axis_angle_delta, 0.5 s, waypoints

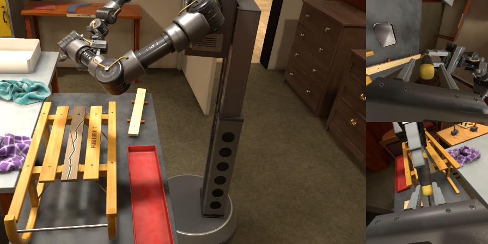R 542 -47 1056, 0 86 -51, 100 -1 0, 26. L 542 4 1084, -2 -82 -57, 0 -57 82, 60. Base. Camera 179 1481 1744, -5 -84 -54, -100 0 8

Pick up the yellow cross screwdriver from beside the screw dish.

right position: 0.0 0.0 -0.1; gripper: 0.0
left position: 0.0 -2.0 -1.3; rotation: -0.22 -0.64 0.73 0.8
base: 0.0 0.0 -0.1
